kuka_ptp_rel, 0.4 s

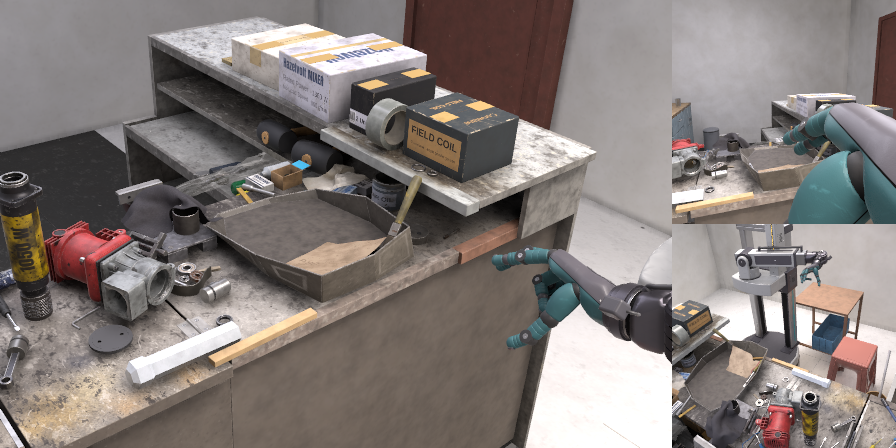R joints -106 92 39 -76 -106 134, 124 534 288, 66 41 -63, 73 -54 42, 93, tips 15 -10 122, 24 103 119, 6 105 123, -9 32 82, -19 34 75. Torso joints 637. Camera -337 1227 850, 66 -57 -50, -64 -77 4

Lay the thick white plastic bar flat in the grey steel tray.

PTP_REL {A1 3.77, A2 -0.10, A3 7.2, A4 1.65, A5 3.78, A6 -3.05}
SET_thumb({thumb_x 0.1, thumb_y 1.4, thumb_z 0.0})
SET_ring({ring_x -0.1, ring_y -0.5, ring_z -2.3})
SET_little({little_x 0.8, little_y -1.3, little_z -2.4})
